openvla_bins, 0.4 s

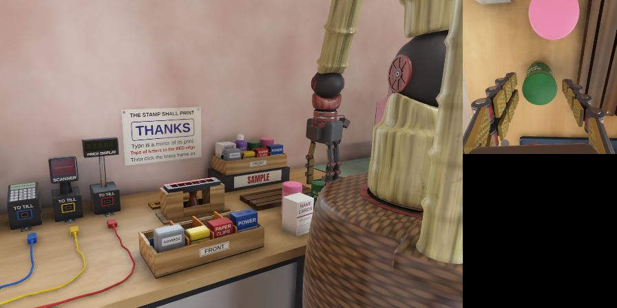R 257 78 966, -1 97 24, -56 -21 80, 64. Camera 1179, 1 -98 -22

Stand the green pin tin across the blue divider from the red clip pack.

128 128 128 128 128 128 82
